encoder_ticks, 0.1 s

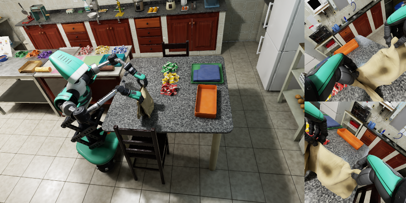R joints 118 39 -93 89 78 -61 49, 650 -88 1019, 7 15 -99, 98 16 9, 0, tips 17 44 122, 22 59 126, 4 57 125, -13 50 122, -27 52 109. L joints 113 39 -85 90 72 -65 49, 650 85 1026, 9 -15 -98, -98 15 -12, 1, tips 17 -44 122, 18 -61 125, 4 -58 125, -12 -54 120, -27 -56 109. Torso joints 177. Base. Camera 1069 -1245 2109, -19 71 -68, 98 14 -13
3392,2489,986,3060,2935,1356,2601,0,17,44,122,22,59,126,4,57,125,-13,50,122,-27,52,109,3331,2487,1077,3069,2871,1308,2609,1,17,-44,122,18,-61,125,4,-58,125,-12,-54,120,-27,-56,109,177,0,0,2048

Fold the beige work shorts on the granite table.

3376,2522,977,3127,2904,1364,2644,0,20,75,105,19,35,115,5,46,120,-13,51,122,-27,52,109,3311,2517,1071,3131,2850,1311,2644,0,20,-72,105,20,-39,116,5,-49,120,-12,-54,119,-27,-56,109,177,0,0,2048
